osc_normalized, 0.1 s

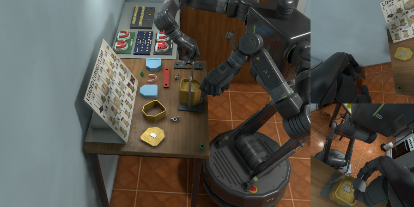R 363 -147 238, 2 1 -100, -87 50 -1, 26, tips 15 25 124, 24 66 126, 6 67 125, -10 42 56, -22 42 51. L 431 215 354, 1 0 -100, -100 0 -1, 19, tips 17 -23 107, 17 -71 108, 6 -43 74, -10 -40 66, -22 -39 59. Base. Camera 947 1007 1219, -24 -67 -70, -93 37 -3

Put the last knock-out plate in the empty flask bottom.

[-0.006, 0.058, -0.144, 0.002, 0.004, -0.009, 0.75, 0.000, 0.000, 0.000, 0.000, 0.000, 0.000, 0.000, 0.000, 0.000, 0.000, 0.000, 0.000, 0.000, 0.000, 0.000, 0.000, 0.000, 0.000, 0.000, 0.000, 0.000, 0.61, 0.000, 0.000, 0.000, 0.000, 0.000, 0.000, 0.000, 0.000, 0.000, 0.000, 0.000, 0.000, 0.000, 0.000, 0.000, 0.000, 0.000, 0.000]
